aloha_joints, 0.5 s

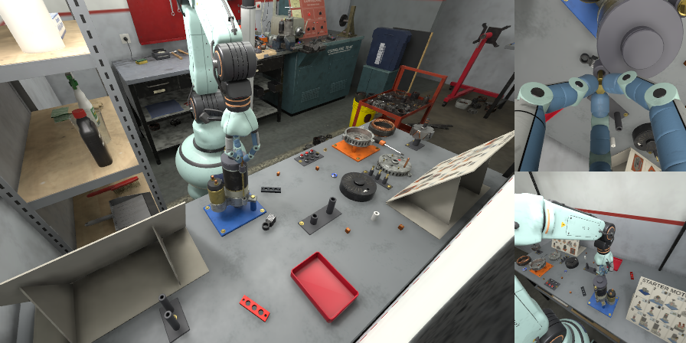R joints 10 -6 119 1 62 -118, 340 -56 271, 0 0 -100, -31 95 0, 6, tips 0 -11 146, 10 5 146, -10 5 146. Torso joints 308. Base. Camera 802 -302 658, -64 41 -65, 55 84 -1
[0.168, -0.103, 2.070, 0.018, 1.082, -2.065, 0.04, 0.000, -0.011, 0.146, 0.010, 0.005, 0.146, -0.010, 0.005, 0.146, 0.308, 0.000, 0.000, 0.000]

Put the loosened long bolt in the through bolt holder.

[0.171, -0.155, 1.909, 0.017, 1.295, -2.065, 0.00, 0.000, -0.004, 0.142, 0.000, 0.000, 0.141, 0.000, 0.000, 0.141, 0.308, 0.000, 0.000, 0.000]
